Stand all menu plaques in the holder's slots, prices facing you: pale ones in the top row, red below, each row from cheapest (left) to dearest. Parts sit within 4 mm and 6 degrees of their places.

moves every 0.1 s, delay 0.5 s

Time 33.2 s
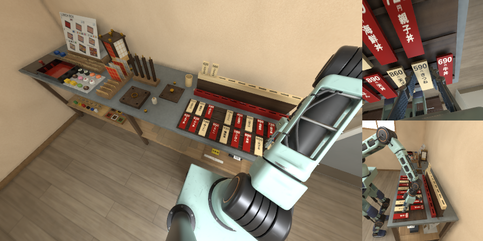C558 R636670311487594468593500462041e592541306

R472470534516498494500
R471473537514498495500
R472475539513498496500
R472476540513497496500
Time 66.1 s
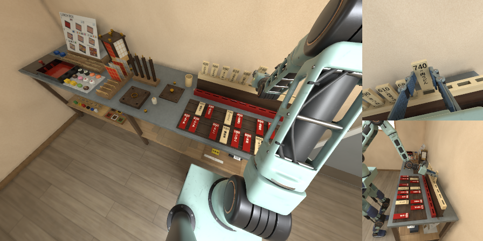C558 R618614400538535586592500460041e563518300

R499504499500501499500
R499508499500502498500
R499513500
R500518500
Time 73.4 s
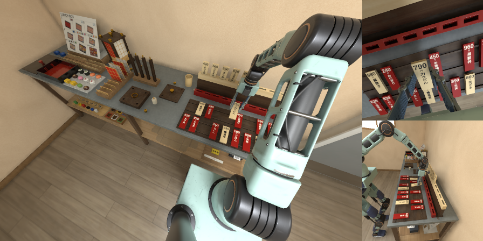C558 R591648370499600495591499459041e567527308

R522471506516505491500
R522471506516504491500
R522472506516503490500
R523474506516503490500
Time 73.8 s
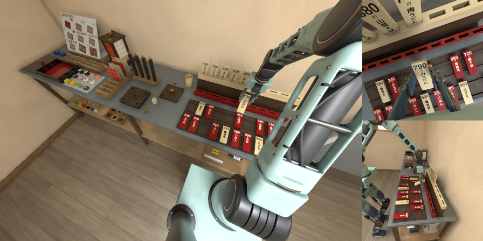C558 R601634372511597520589499454041e564514294

R522476506516502490500
R522481506517500490500
R523485507517499490500
R523489512516498491500
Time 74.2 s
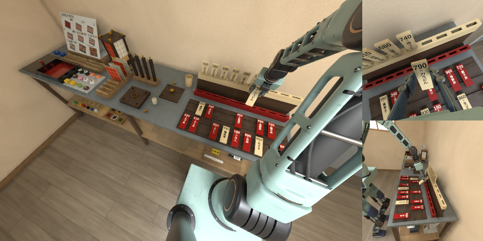C558 R610623375524589539586499449041e561508287

R521493518516496491500
R519497522516494491500
R516501523516493492500
R514505526515493493500
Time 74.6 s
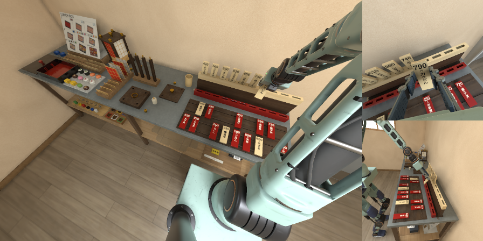C558 R620613377537571559585499447041e558505281

R512507526513493494500
R507508518
R503507506502499499500
R500505500
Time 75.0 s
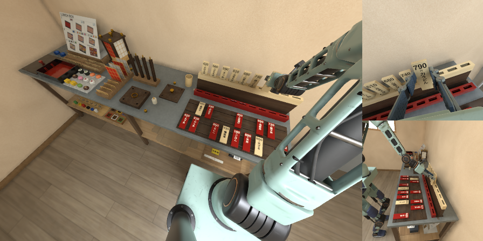C558 R629611385541550577588500453041e566508284

R500504499
R500503500
R500502500
R500501500501500500500
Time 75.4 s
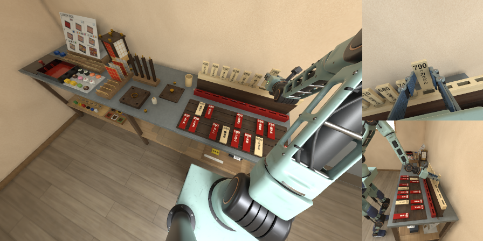C558 R633614394537535586592500460041e576518293

hold
hold
hold
R499501499499501500500
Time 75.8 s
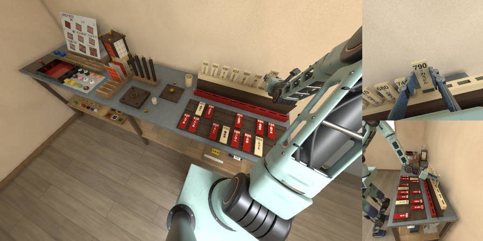C558 R633616394538535586592500460041e577519294

R498502498499502500500
R498503498
R500506499500501500500
R500511500
R500516500
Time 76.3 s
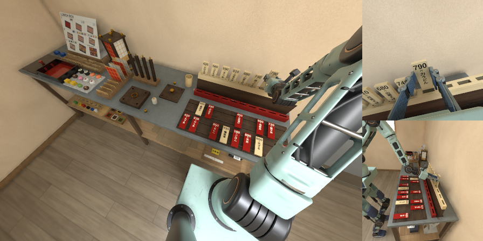C558 R633616394538535586592500460041e577519295

R500519500
R500519500
R500512500
hold
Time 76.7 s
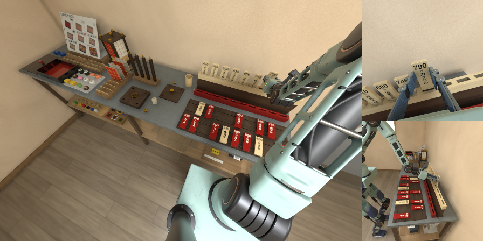C558 R632618393539535585591500458041e577520296

hold
hold
R500501500500500500514
hold
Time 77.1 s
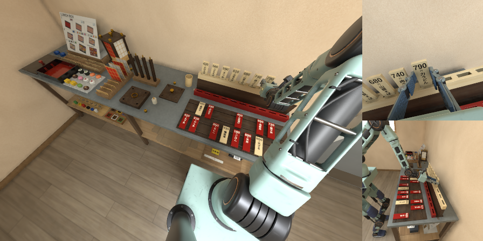C558 R632625393539535585591500458041e579524300

hold
hold
hold
hold
hold
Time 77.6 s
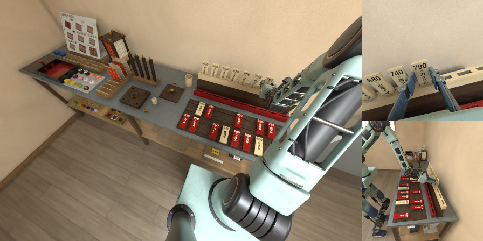C558 R632626393540535585591500458042e579525300

hold
R495498489495501502500
R490497477490501505500
R488494473487503506500
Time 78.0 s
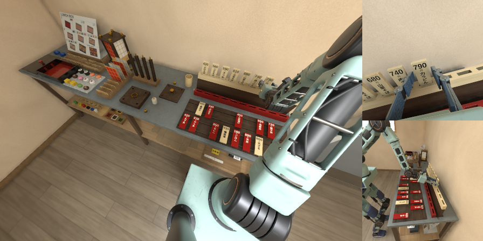C558 R632626393540535585591500458055e579525300

R490496474484505507500
R491497473483505508500
R494495470484506508500
R496495469485506508500
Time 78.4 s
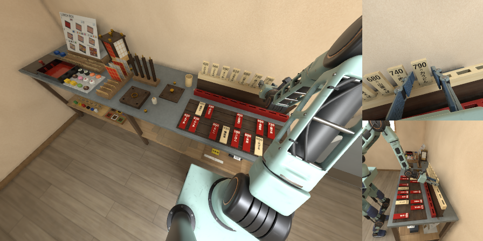C558 R631626391540538584590500457055e578523298

R496497469484506509500
R497498467484506509500
R497499465485505509500
R496504462485504510500
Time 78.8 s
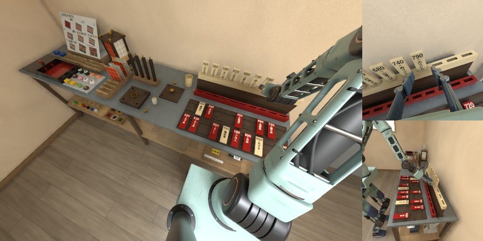C558 R627624379539559571588499452055e570512288

R496511461485502511500
R496519461484500511500
R496525461484498511500
R496527462485497511500
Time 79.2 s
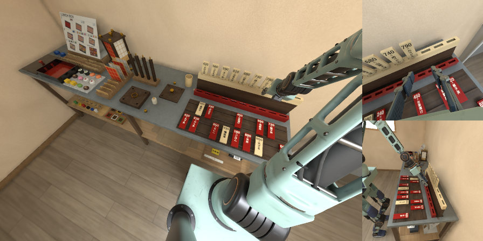C558 R625623363535580549583498444055e565505276

R496527463485496510500
R497527463485495509500
R497527465485494509500
R498527469485494509500
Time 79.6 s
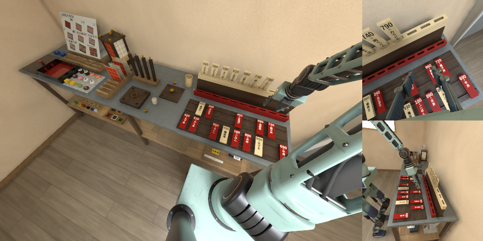C558 R623627348524592530582498442055e569505273

R499527474484494509500
R500527480484494508500
R501527486485494508500
R501527492485495507500
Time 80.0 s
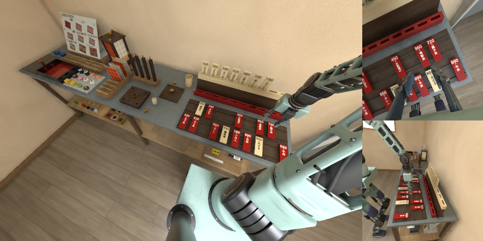C558 R621640330506600507586498449055e579510276

R501525496487496505500
R499515499492498503500
hold
R500500500
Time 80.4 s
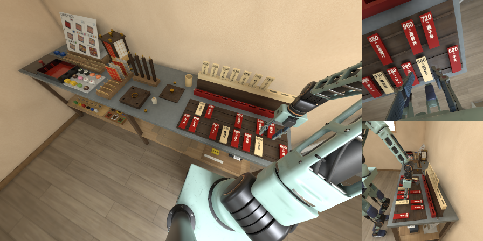C558 R620651320494599486590499456055e587518283

hold
R500502500
R499509500
R497519500
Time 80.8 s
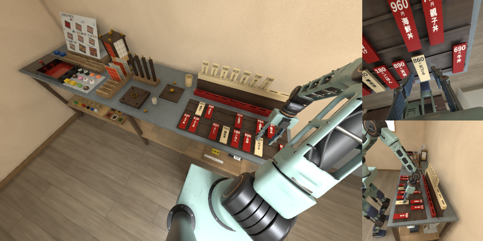C558 R620660317487594468592500462055e594530293

R498523501500499500500
R499521500
R500513500
hold
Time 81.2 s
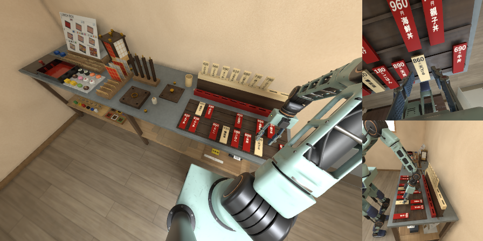C558 R620661317487594468592500462055e594530294

hold
hold
R500500500501500500460
R500500500500500500460
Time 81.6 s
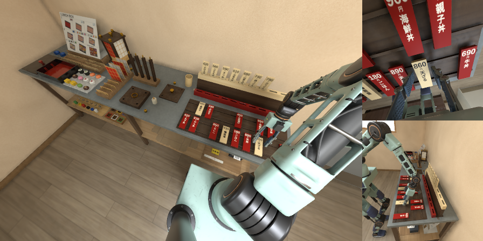C558 R620670317487594467593500462055e596536297

R500500500500500500460
R500500500500500500460
R500500500500500500490
R500500500500500500490
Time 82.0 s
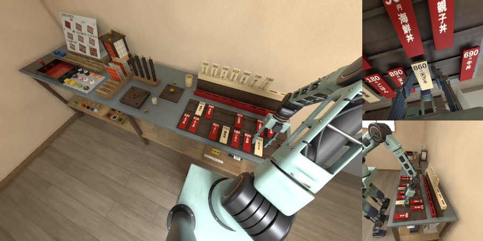C558 R620671318487594468593500462053e596536297

R500497500500500500490
R501484501501500499500
R501470502504500499500
R502464505509501497500
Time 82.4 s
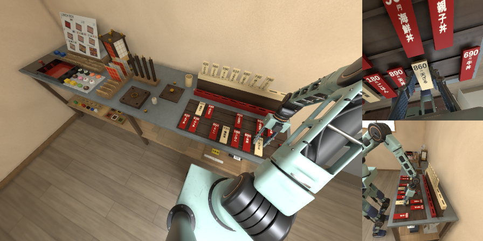C558 R620671318487594468593500462041e596536297

R504466510513501494500
R506469515515502493500
R507470520516503493500
R510470524516504493500
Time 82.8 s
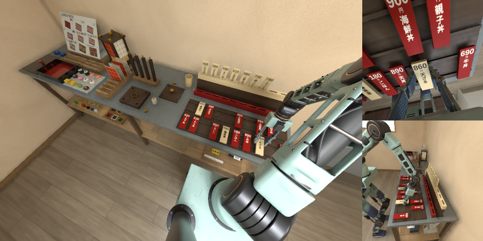C558 R620664318488595471593500462041e594530294

R511470528516505493500
R511470530515505493500
R511471530515505493500
R512472531515505492500
